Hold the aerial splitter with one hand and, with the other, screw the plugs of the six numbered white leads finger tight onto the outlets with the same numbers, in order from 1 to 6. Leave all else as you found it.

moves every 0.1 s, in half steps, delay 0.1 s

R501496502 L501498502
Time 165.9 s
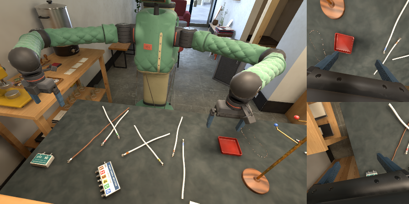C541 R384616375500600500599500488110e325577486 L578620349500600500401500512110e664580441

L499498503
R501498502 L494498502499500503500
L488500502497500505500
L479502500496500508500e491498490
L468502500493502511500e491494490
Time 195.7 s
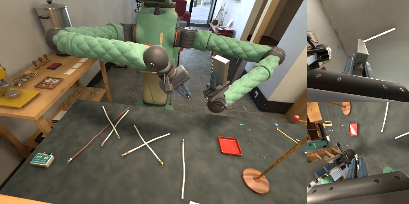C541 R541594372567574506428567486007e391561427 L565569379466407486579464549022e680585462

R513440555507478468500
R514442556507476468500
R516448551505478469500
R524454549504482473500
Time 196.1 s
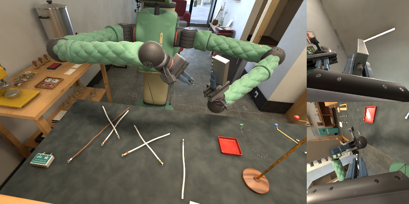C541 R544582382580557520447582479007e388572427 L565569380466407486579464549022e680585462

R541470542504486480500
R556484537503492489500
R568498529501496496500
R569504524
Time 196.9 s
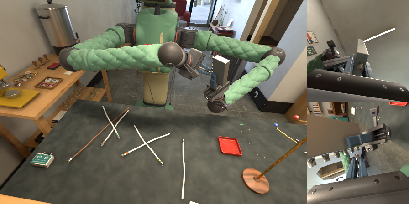C541 R565578394584544530462589476007e402580421 L565569379466407486579464549022e680585462

hold
hold
hold
hold
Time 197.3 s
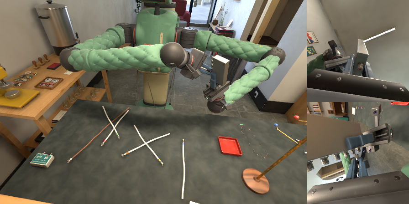C541 R566578394585544530462589476007e403579421 L565569380466407486579464549022e680585462

R493498498502500499500
R487500493
R482500489
R482498491
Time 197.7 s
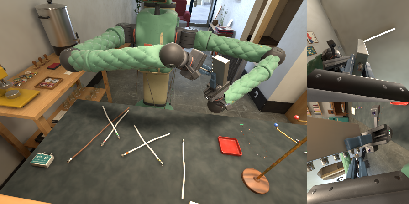C541 R565578394585544531462590477007e403580421 L566569379466407486579464549022e680585462

R488498495
hold
hold
hold
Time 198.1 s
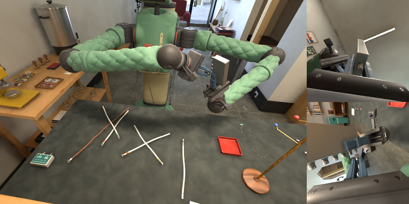C541 R563579392585544531462590477007e402581421 L565569379466407486579464549022e680585462

hold
R498496501
hold
R499496498
R501496497
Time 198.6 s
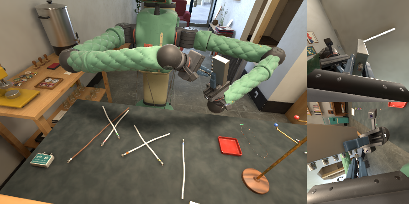C541 R563578392585544531462590477007e402581421 L565569379466407486579464549022e680585462

R501498497
R503498497
hold
R501496497
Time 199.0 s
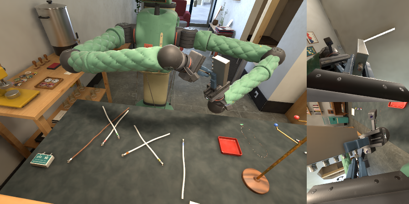C541 R563579391584544531462590477007e403581421 L566569379466407486579464549022e680585462

hold
hold
R497496503
R494496508
R494498508
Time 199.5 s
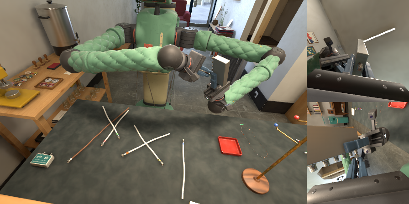C541 R563578391584544531462590477007e403581421 L566569379466407486579464549022e680585462

hold
R498498501
R501496497
R501496497
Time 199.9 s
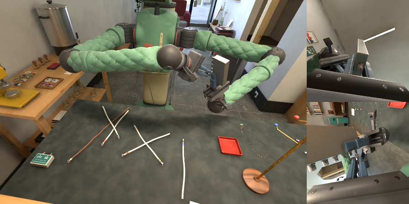C541 R563579391585544531462590477007e402581421 L565569380466407486579464549022e680585462

R503496497
R501496497
hold
hold
R497496505
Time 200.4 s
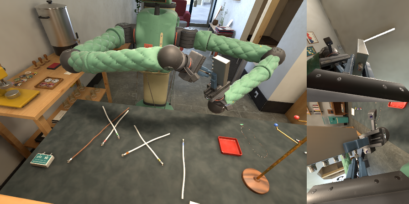C541 R563579391584544531462590477007e403581421 L566569379466407486579464549022e680585462

R495496510
R497494516
R501492516
R507492515
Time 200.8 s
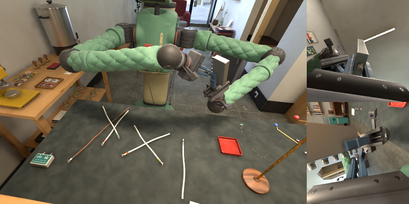C541 R563578392585544531462590477007e402581421 L565569380466407486579464549022e680585462

R508492512
R505492509
hold
R499496503
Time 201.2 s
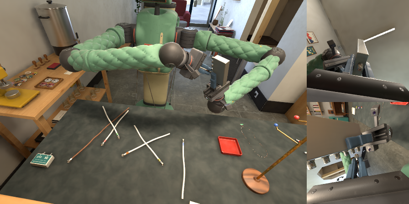C541 R565577394585544531462590477007e402580421 L565569379466407486579464549022e680585462

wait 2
R496498499
R490502495502498499500
R487502492
R489502493
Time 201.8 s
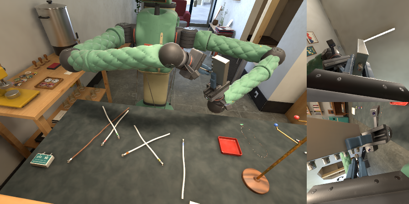C541 R564578393584543531462590477007e402581421 L565569380466407486579464549022e680585462

R492500496
hold
hold
hold
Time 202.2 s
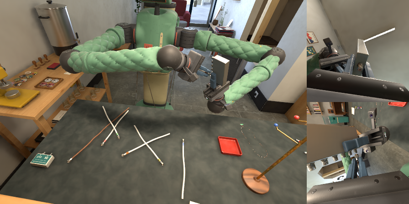C541 R563579392584543532463590477007e402582421 L565569379466407486579464549022e680585462

hold
R499496503
hold
R500496500
R501496497
R503496497
R503496495
hold
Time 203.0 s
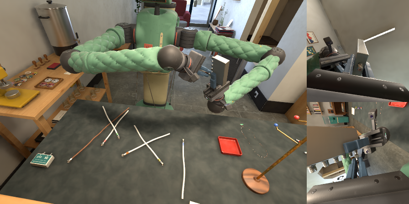C541 R563579391584543532463590477007e403582421 L565569379466407486579464549022e680585462

hold
hold
hold
R500496500
R502496499501500497500
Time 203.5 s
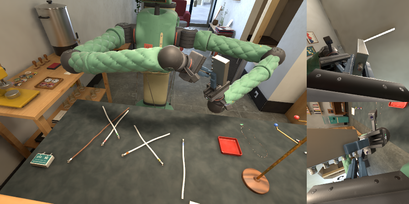C541 R564579390584543532462590477007e403582421 L565569379466407486579464549022e680585462

R502496499508500485500
R502496499514502472500
R499496498521502466500
R499496498521502468500
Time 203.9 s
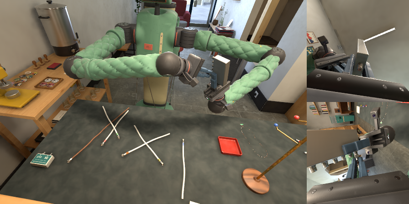C541 R564579390589531535474595484007e403590421 L566569379466407486579464549022e680585462

R500496500514502479500
R501496504
R498494507
R497496509
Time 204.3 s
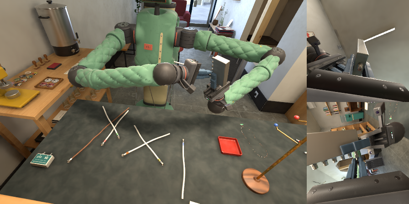C541 R564578390592517536485599492007e404604422 L566569379466407486579464549022e680585462

R495496506499500498500
hold
hold
hold
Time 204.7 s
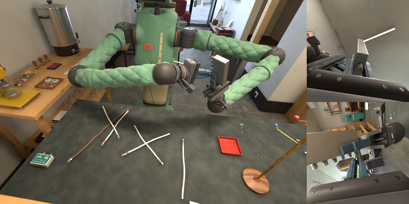C541 R564578391592516536486599492007e403605422 L565569380466407486579464549022e680585462

hold
R497496505500500500515
hold
hold
hold
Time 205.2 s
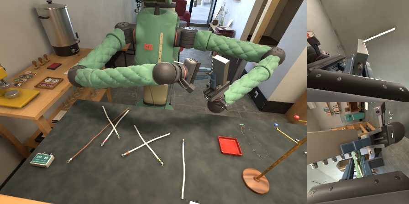C541 R564578391592516536486599492022e403604422 L565569379466407486579464549022e680585462

hold
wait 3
R522506516
R544514528497502499500
R560514536
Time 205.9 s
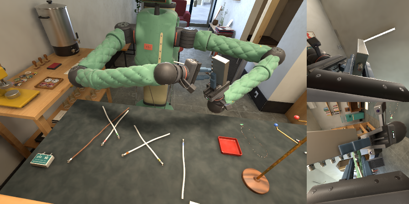C541 R566579392592516536486599492022e404605422 L565569379466407486579464549022e680585462

R552510532
R530508522500500500500
R504510507
R473502488
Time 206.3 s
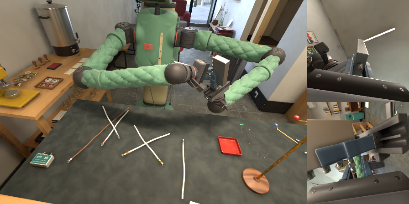C541 R576582397592516535486599491022e410605420 L566569379466407486579464549022e680585462

R450494474
R437488467
R442486470 L499492503
R462484480
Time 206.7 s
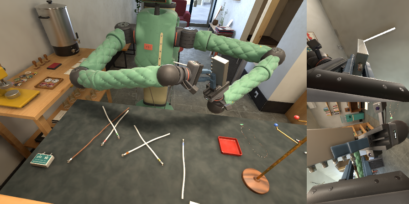C541 R567581392592516535486599491023e405606422 L565570379466407486579464550022e680585462

R488486495
R522492516
R545500530 L499496504
R558506536
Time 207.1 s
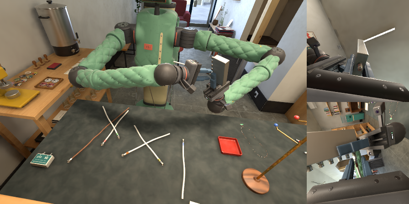C541 R567580392592516535486599491022e404605422 L565569379466407486579464549022e680585462

R553508534
R531510524
R504510507 L496494501
R473502488
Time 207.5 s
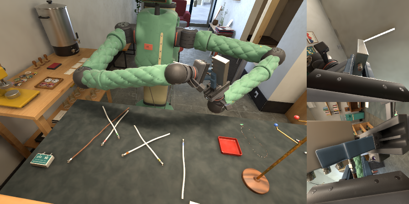C541 R576582397592516535486599491022e410605420 L566569380466407486579464549022e680585462

R450492476
R437488467
R442486468
R460484479
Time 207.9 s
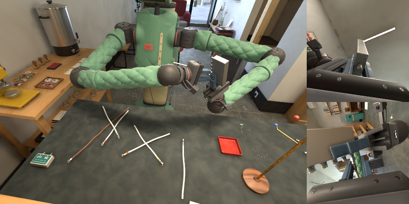C541 R567581392592516535486599491023e406606422 L565570379466407486579464550022e680585462

R488486495
R519492515
R545500530
R558506536 L499496503
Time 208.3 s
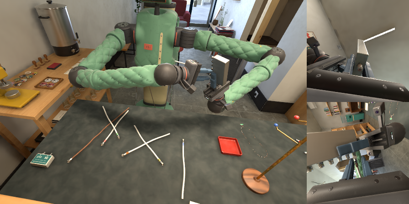C541 R567580392592516535486599491022e404605422 L565569379466407486579464549022e680585462

R553508534
R533510523 L497496503
R504510507
R473502488
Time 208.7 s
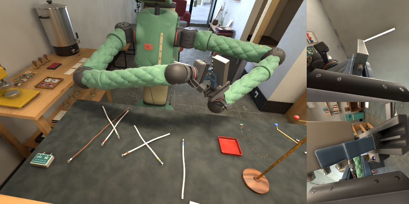C541 R576583397592516535486599491022e410605420 L565569379466407486579464549022e680585462

R450492476
R437488467
R440486469
R460484481
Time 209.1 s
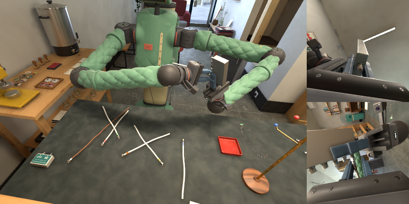C541 R567581392592516535486599491023e406606422 L565570379466407486579464550022e680585462

R489486497
R522492516
R545500530
R558506536 L499496503
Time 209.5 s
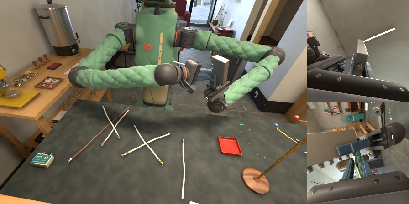C541 R567580392592516535486599491022e404605422 L565569380466407486579464549022e680585462

R553508534
R532510521
R504510507
R473502488
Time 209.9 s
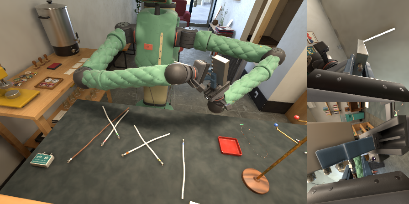C541 R576583397592516535486599491022e410605420 L566569379466407486579464549022e680585462

R450492476 L496494501
R437488467
R438486469
R460484481
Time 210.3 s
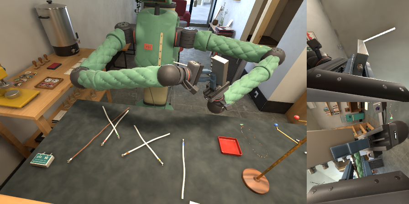C541 R567582392592516535486599491023e406606422 L565570379466407486579464550022e680585462

R486484494
R499488503 L501494504
L499496504
hold
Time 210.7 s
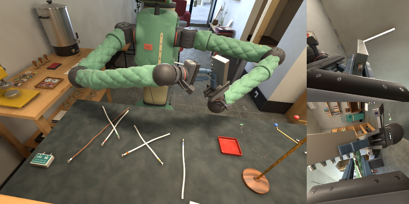C541 R564580390592516535486599491022e403605422 L566569379466407486579464549022e680585462

hold
hold
hold
R504496505
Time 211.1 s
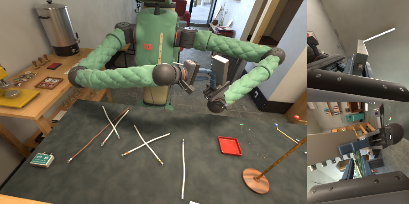C541 R564580390592516535486599491022e403606422 L565569379466407486579464549022e680585462

R522500516
R543504528
R556508537e542496487
R553508534e541502489
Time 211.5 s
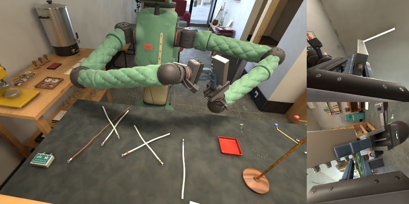C541 R570581394592516535486599491022e406605421 L566569380466407486579464549022e680585462

R532508521e529508493
R506510506
R473502488
R450492476
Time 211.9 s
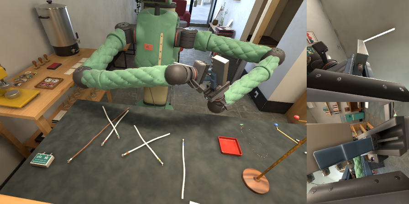C541 R575583397592516535486599491023e410605420 L565570379466407486579464549022e680586462

R438488469 L497492503e492494488
R440486469
R460484479
R488486495
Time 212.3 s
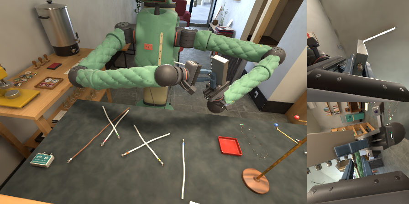C541 R564581391592516535486599491023e404605422 L565569379466407486579464550022e680584462

R522492516
R545502530 L499496503
R558508536
R553508534
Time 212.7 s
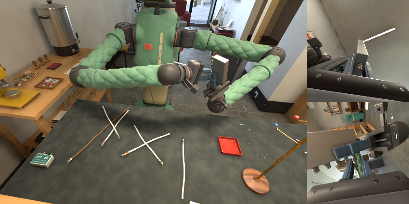C541 R568580393592516535486599491022e406604421 L565569380466407486579464549022e680584462

R530508522
R505508509
R473500488
R452492475
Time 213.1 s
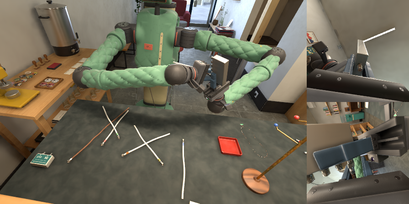C541 R575583397592516535486599491023e410605420 L565569379466407486579464549022e680584462

R439488467
R442488470
R460486481 L499494503
R489486497
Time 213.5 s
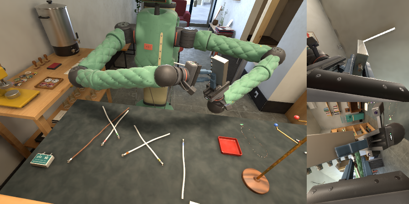C541 R564581390592516535486599491023e404605422 L565570379466407486579464550022e680584462

R522492516
R545500530
R558506536 L499496503
R553508536
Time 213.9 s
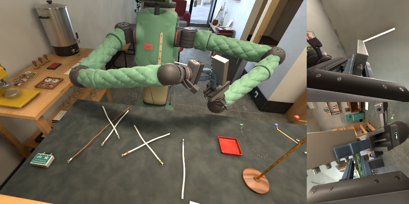C541 R570581393592516535486599491022e406604421 L565569379466407486579464549022e680584462

R533510523
R504510507
R473500488 L495494504
R450492476
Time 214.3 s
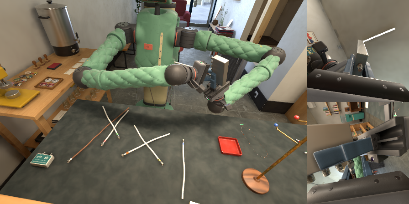C541 R576583397592516535486599491023e410605420 L565569379466407486579464549022e680584462

R439488467
R442486470
R460484481
R483482493499502503500 L501494504
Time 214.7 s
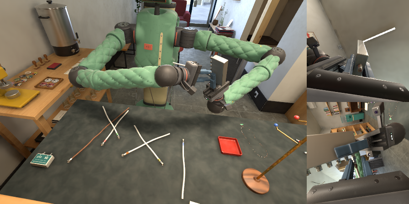C541 R565581390592516535486599491023e404605422 L565569379466407486579464550022e680585462

R500486500492504513500
R504490501483508524500
R504492501476512531500
R504496499474512531500
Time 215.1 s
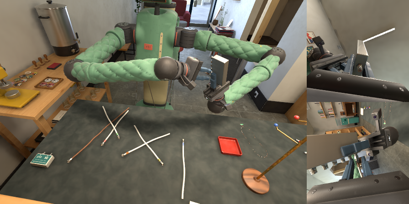C541 R565579390591529530475595484022e402595422 L565569379466407486579464549022e680584462

R504498499474512531500
R501500497476510529500
R499498498483506520500
hold
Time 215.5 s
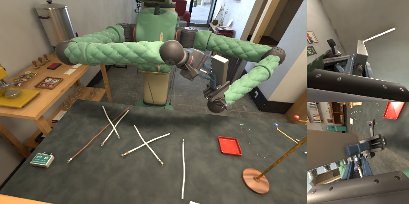C541 R565580389584551516454584471022e401571422 L565569380466407486579464549022e680585462

hold
hold
hold
hold
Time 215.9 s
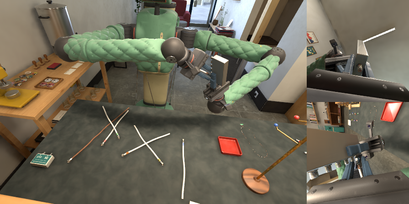C541 R565580388583553515452583471022e402567422 L565569379466407486579464549022e680585462

hold
hold
R497498505491500511500
R496500508482502523500
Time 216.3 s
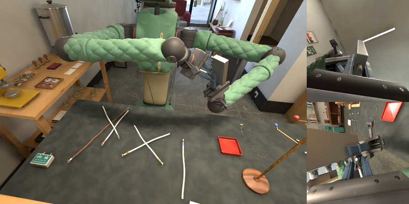C541 R565580389583554515452582470022e402567422 L565569379466407486579464549022e680585462

R499496509479502528500
R497498505480500529500
R496498501481500531500
R496498499481502531500
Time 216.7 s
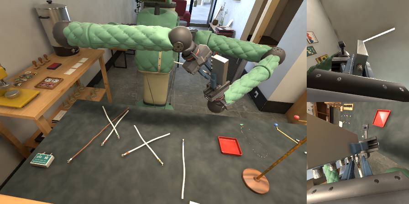C541 R565580389571571506437566460022e405551424 L566569380466407486579464549022e680585462

R494498500481502531500
R494496502480500529500
R496496501481500531500
R496498501482500531500
